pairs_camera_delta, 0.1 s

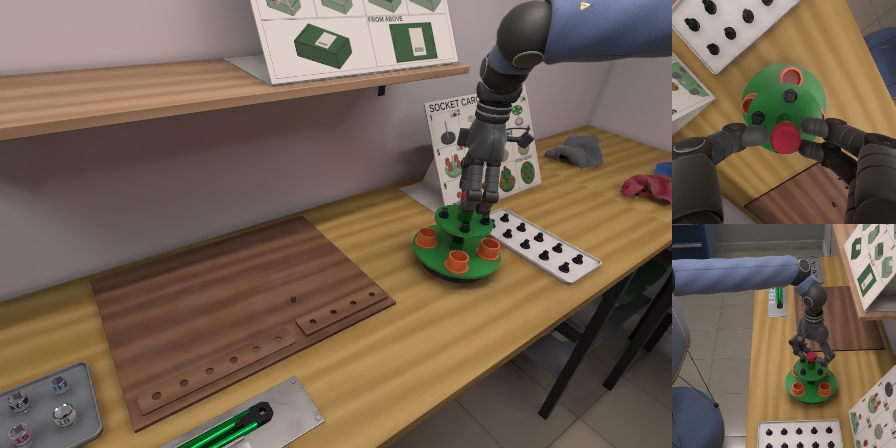R 273 -44 851, -6 84 55, -10 54 -84, 36, tips 0 -30 159, 15 29 160, -15 29 160. Base. Camera 574, 6 -83 -55

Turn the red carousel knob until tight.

position x=+0 y=+0 z=-1 rotation rx=+1.3 ry=-20.4 rz=-13.5 grip=-1 thumb thumb_x=+0 thumb_y=+0 thumb_z=+0 index index_x=+0 index_y=+1 index_z=+0 middle middle_x=+0 middle_y=+0 middle_z=+0 | base forward=+0 left=+0 turn_left=+0.0
